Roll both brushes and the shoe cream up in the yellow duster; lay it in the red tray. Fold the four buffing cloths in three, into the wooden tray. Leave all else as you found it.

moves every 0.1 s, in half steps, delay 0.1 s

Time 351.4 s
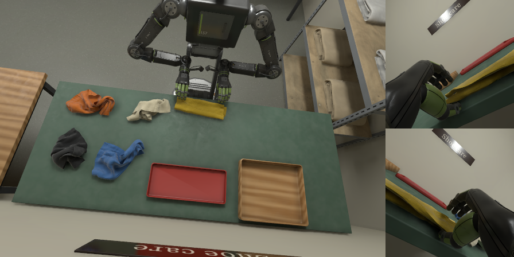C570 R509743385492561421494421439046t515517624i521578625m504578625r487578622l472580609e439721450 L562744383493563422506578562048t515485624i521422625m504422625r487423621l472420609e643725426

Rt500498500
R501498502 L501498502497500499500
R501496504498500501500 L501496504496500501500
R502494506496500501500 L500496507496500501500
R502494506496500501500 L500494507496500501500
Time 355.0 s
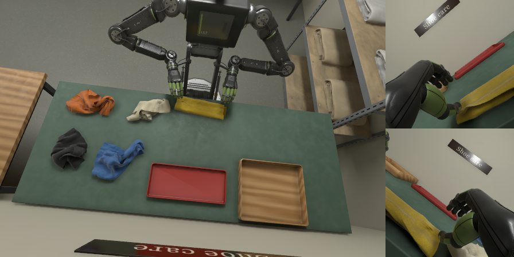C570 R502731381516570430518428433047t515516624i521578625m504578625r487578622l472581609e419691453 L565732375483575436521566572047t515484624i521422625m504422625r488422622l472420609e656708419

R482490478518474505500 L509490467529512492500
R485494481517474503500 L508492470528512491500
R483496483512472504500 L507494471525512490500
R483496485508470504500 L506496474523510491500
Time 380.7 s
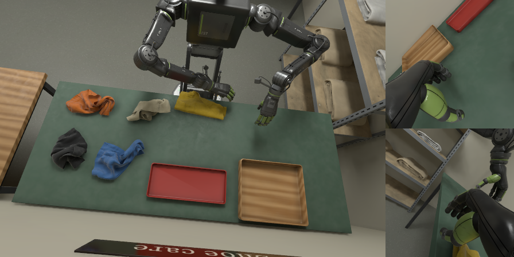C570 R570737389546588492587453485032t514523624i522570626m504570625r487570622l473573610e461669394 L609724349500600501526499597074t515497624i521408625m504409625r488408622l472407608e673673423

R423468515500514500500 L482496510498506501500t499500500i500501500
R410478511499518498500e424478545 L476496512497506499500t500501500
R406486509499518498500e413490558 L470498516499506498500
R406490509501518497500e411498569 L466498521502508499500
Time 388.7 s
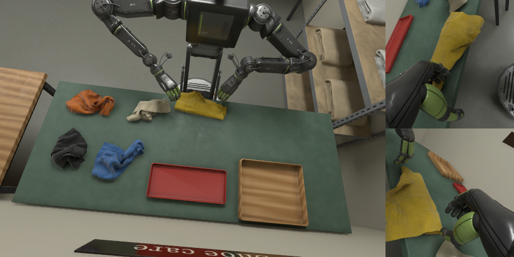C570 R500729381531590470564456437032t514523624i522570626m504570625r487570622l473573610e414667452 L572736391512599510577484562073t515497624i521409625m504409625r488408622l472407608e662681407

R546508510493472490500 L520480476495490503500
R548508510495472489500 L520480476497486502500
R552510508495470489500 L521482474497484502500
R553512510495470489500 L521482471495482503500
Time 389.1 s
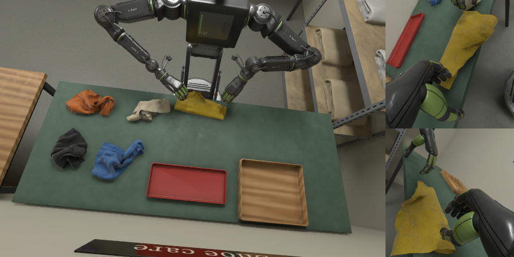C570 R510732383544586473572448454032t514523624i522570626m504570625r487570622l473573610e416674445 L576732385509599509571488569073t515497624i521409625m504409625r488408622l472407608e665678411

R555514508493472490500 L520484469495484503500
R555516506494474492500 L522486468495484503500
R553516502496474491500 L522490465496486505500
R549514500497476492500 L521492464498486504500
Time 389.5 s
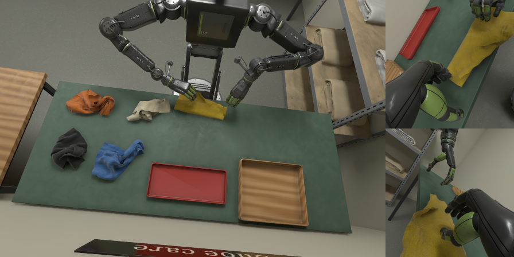C570 R523735385555581481576441473032t514523624i522570626m504570625r487570622l473573610e421681435 L580729378505600506562492578073t515497624i521409625m504409625r488408622l472407608e668677414

R545516498497486495500 L520496462495486503500
R541518496498494497500 L520498459492488503500e505492507
R535518498 L517498461495490503500
R528514498 L513498466497492502500
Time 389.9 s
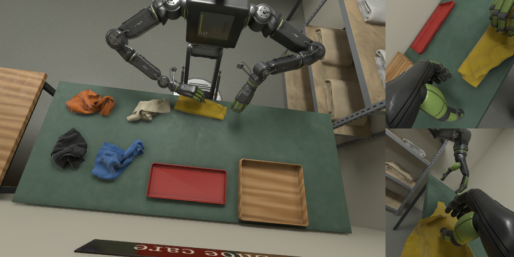C570 R533739384560579485576438481032t514523624i522570626m504570625r487570622l473573610e427687428 L585729368502600503555497584073t515497624i521409625m504409625r488408622l472407608e669675415

R519512499 L510498476497494502500
R512508499 L506498484497496502500
R506502501 L502498492
L500498500
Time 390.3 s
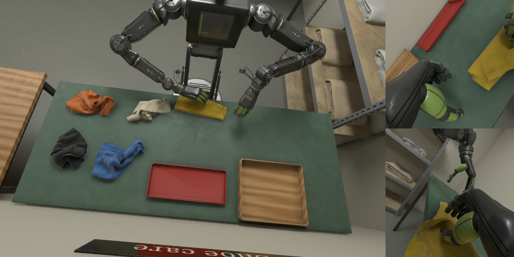C570 R537742383560579485576438481032t514523624i522570626m504570625r487570622l473573610e429690426 L587729363500600501551499586073t515497624i521409625m504409625r488408622l472407608e669675416

hold
L499498503
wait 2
R498498501 L497498502
R497498502
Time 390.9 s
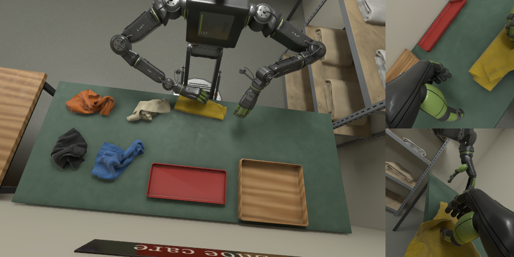C570 R537742383560579485576438481032t514523624i522570626m504570625r487570622l473573610e429690426 L587729363500600501551499586073t515497624i521409625m504409625r488408622l472407608e669675416

hold
hold
hold
R507500500
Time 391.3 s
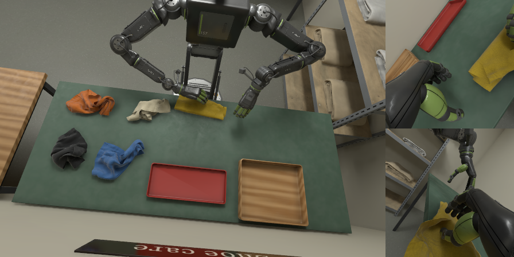C570 R536742383560579485576438481032t514523624i522570626m504570625r487570622l473573610e429690426 L587729363500600501551499586073t515497624i521409625m504409625r488408622l472407608e669676415

R515500497
R517500496
R517498496
R518498495
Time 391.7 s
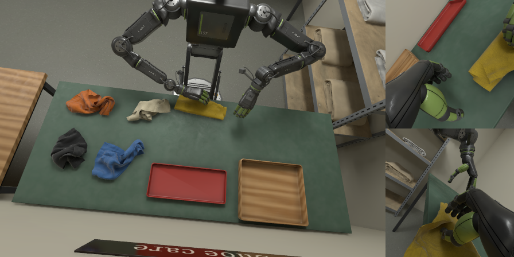C570 R540742382560579485576438481032t514523624i522570626m504570625r487570622l473573610e431691424 L587729363500600501551499586073t515497624i521409625m504409625r488408622l472407608e669676415

R518498495
R517498496
R517498496
R515496494
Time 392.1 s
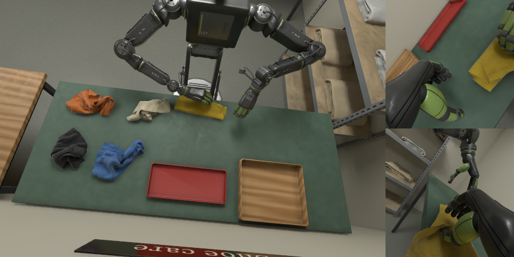C570 R544742381560579485576438481032t514523624i522570626m504570625r487570622l473573610e434692421 L587729363500600501551499586073t515497624i521409625m504409625r488408622l472407608e669676415

R515494494
R514494495
R512494496
hold
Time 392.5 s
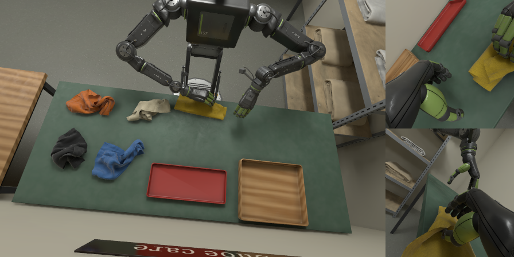C570 R547741379560579485576438481032t514523624i522570626m504570625r487570622l473573610e436692418 L587729363500600501551499586073t515497624i521409625m504409625r488408622l472407608e669676415

hold
hold
R503498501t501504500i499494499m500495500r500494500l500496500
R507498500
R508498502i499494500r500494500l500495500
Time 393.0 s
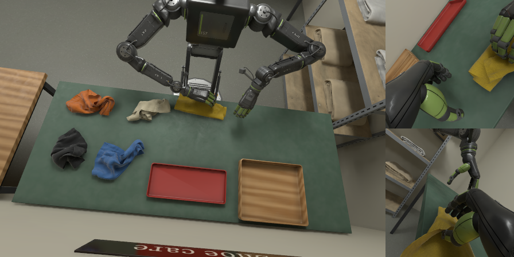C570 R548741379560579485576438481028t515525624i521567625m504568625r487568622l473571610e437693417 L587729363500600501551499586073t515497624i521409625m504409625r488408622l472407608e669676416

R507498503t500503500i500496500m500495500r500494500l500495500
Ri500496500m500495500r500494500l500495500
Rt500503501i500495500m500495500r500494500l500494500
R496500505t500503500i500495500m500495500r500494500l500494500
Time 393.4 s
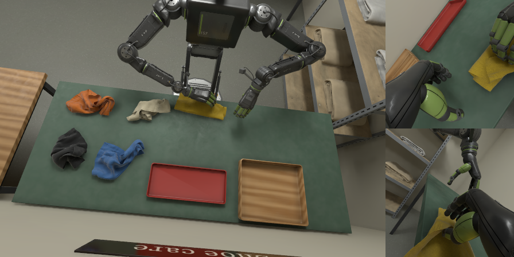C570 R549741379560579485576438481018t515528624i521561625m504562625r487560622l473565610e437693417 L587729363500600501551499586073t515497624i521409625m504409625r488408622l472407608e669676416

Rt500504500i500495500m500495500r500494500l500494500
R495500503t500505500i500495500m500495500r500494500l500494500
R495500503i500495500m500495500r500494500l500494500
R495500503t500504500i500495500m500495500r500494500l500494500
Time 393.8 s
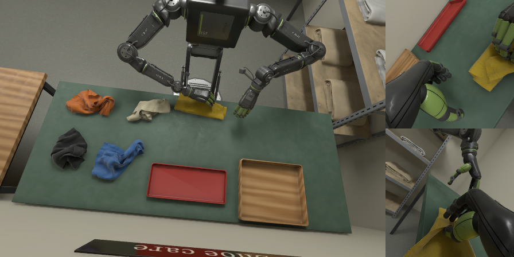C570 R549742379560579485576438481008t515533624i521556626m504556625r487553622l473557610e437693418 L587729363500600501551499586073t515497624i521409625m504409625r488408622l472407608e669676416

R495500503t500505500i500494500m500495500r500495499l500494499
R495500503t500505500i500495499m500495500l500494499
Rt500505500i500495499m500495500
R498500504t500506500l500498500
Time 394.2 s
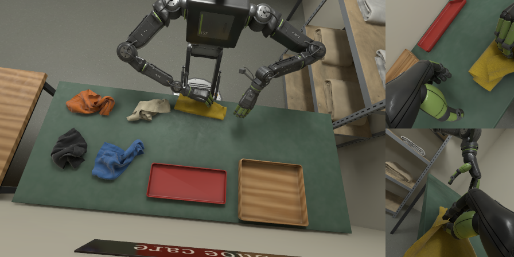C570 R548742380560579485576438481000t515537625i521551626m504550626r487547621l473550609e436693418 L587729363500600501551499586073t515497624i521409625m504409625r488408622l472407608e669676415

Rt500507500
Rt500508499
Rt501511496i499494498m501496498
Rt503526489i498486494m501492496
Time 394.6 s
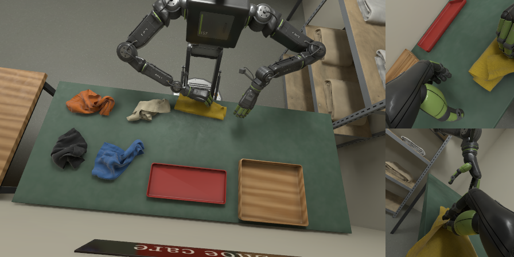C570 R548742380560579485576438481000t514539626i521550626m503549626r487547621l473549609e436693418 L587729363500600501551499586073t515497624i521409625m504409625r488408622l472407608e669676415

Rt506539479i497478489m502488493
Rt507542476i498476488m502487493
hold
Rm503488493
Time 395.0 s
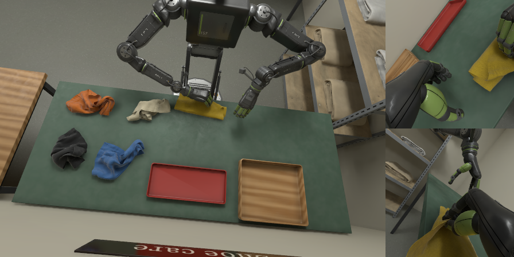C570 R548742380560579485576438481000t514542624i521549625m503547626r487547621l473549609e436693418 L587729363500600501551499586073t515497624i521409625m504409625r488408622l472407608e669676415

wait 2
R499488503t507540477
R502474506
R504468512
R506470520
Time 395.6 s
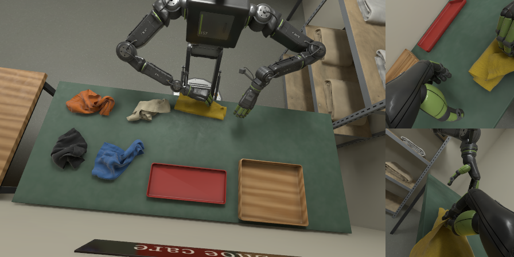C570 R548739380560579485576438481000t514542624i521549625m503547626r487547621l473549609e436691418 L587729363500600501551499586073t515497624i521409625m504409625r488408622l472407608e669676415

R508478526
R509488530
R509494530
R507496527
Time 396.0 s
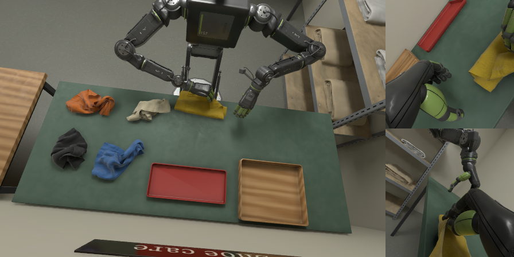C570 R550735386560579485576438481000t514542624i521549625m503547626r487547621l473549609e435691419 L587729363500600501551499586073t515497624i521409625m504409625r488408622l472407608e669676415

R503498518
hold
R499498503
hold
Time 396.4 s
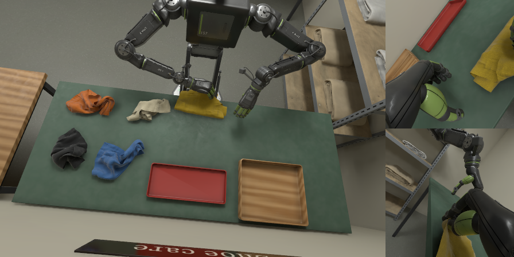C570 R551735389560579485576438481000t514542624i521549625m503547626r487547621l473549609e434691419 L587729363500600501551499586073t515497624i521409625m504409625r488408622l472407608e669676415

hold
R505508514
R509518523
R508526522
R504530517
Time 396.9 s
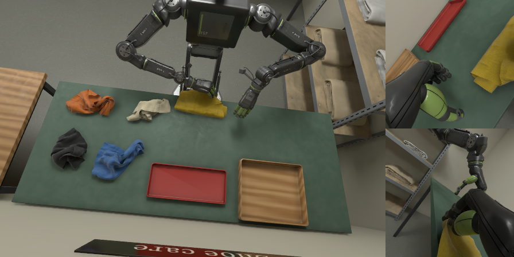C570 R552739392560579485576438481000t514542624i521549625m503547626r487547621l473549609e435696421 L587729363500600501551499586073t515497624i521409625m504409625r488408622l472407608e669676415

R502528510
R502520506
R501510504
hold
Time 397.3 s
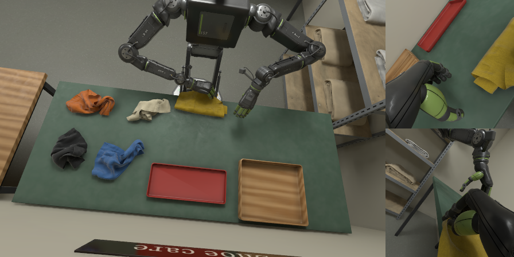C570 R553744393560579485576438481000t514542624i521549625m503547626r487547621l473549609e436700423 L587729363500600501551499586073t515497624i521409625m504409625r488408622l472407608e669676415

hold
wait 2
Rt505529485i498486493m502496496r500505501l498505501
Rt502504496i500506500m501512500r499518502l497517502
Rt501479500i501526501m500524501r499527501l499525501
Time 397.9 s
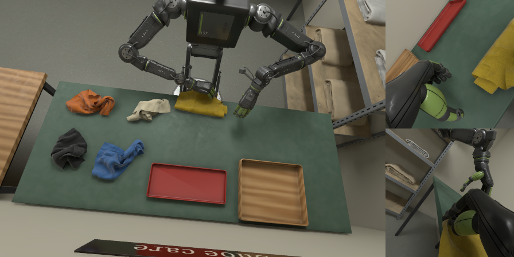C570 R553744393560579485576438481000t514543624i521551625m504550625r487553622l471554610e436700423 L587729363500600501551499586073t515497624i521409625m504409625r488408622l472407608e669676415

Rt501471501m501527501r500527500l501524499
Rt501469501i499520499m501519499r501515499
Rt500486500i499510499m501510499r501506499l502508499
Rt500497499
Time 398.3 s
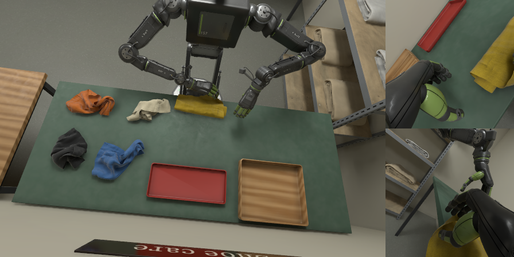C570 R553744393560579485576438481047t515514624i521576625m504576625r487578622l472578609e436700423 L587729363500600501551499586073t515497624i521409625m504409625r488408622l472407608e669676415

Rt500502500i500502500
hold
hold
hold
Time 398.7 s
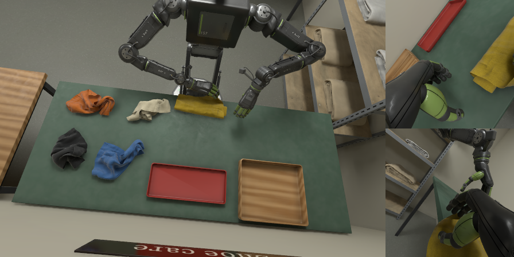C570 R553744393560579485576438481047t515516624i521578625m504578625r487578622l473580609e436700423 L587729363500600501551499586073t515497624i521409625m504409625r488408622l472407608e669676415

hold
R496498508
R491496516
R485484517499502503500
R480468516501506504500
R473454514503510505500
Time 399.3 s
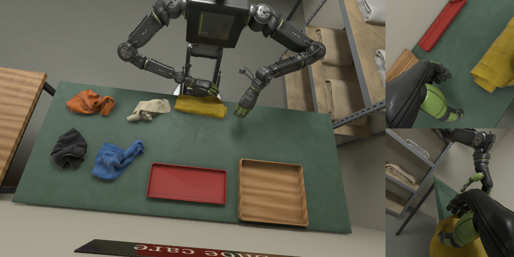C570 R550741396559579484577439480047t515516624i521578625m504578625r487578622l473580609e433697425 L587729363500600501551499586073t515497624i521409625m504409625r488408622l472407608e669676415

R468444510502514506500
R460442506504520509500
R451448503507526510500
R444454500507526510500
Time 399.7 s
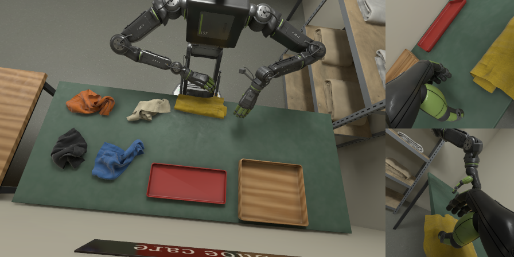C570 R542730397552583479577444468047t515516624i521578625m504578625r487578622l473580609e425687430 L587729363500600501551499586073t515497624i521409625m504409625r488408622l472407608e669676415

R439456496508526512500e467440533
R443466491507524510500e473446531
R465482492503514505500
hold
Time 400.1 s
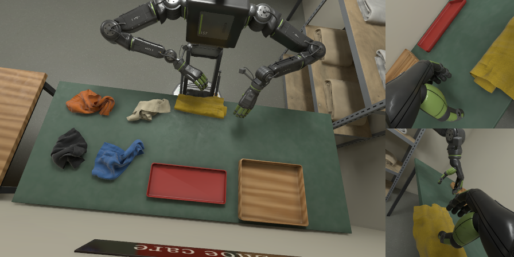C570 R530722396541588475573452452047t515516624i521578625m504578625r487578622l473580609e420677436 L586729363500600501551499586073t515497624i521409625m504409625r488408622l472407608e669676415

hold
hold
hold
hold
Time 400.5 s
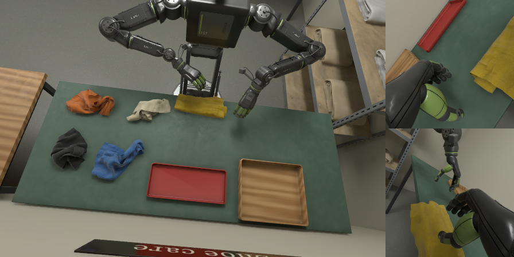C570 R530722395541588475573452451047t515516624i521578625m504578625r487578622l473580609e420676436 L587729363500600501551499586073t515497624i521409625m504409625r488408622l472407608e669676415

R502500503
hold
hold
R498498501
